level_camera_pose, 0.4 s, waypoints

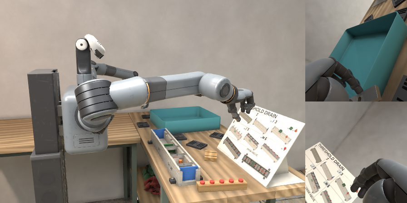R 319 236 879, 38 87 32, 67 -50 56, 31, tips 17 23 124, 26 71 124, 6 70 124, -13 40 66. L -57 426 1812, 10 98 18, -98 7 18, 7, tips 15 -30 124, 25 -62 125, 6 -45 64, -14 -42 57. Base. Camera 565, 0 21 98, 100 0 0
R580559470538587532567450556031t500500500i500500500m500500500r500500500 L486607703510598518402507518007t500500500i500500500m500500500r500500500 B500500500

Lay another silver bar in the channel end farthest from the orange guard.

Ri499499500 L497607675515598513412507548000t504486496i499513495
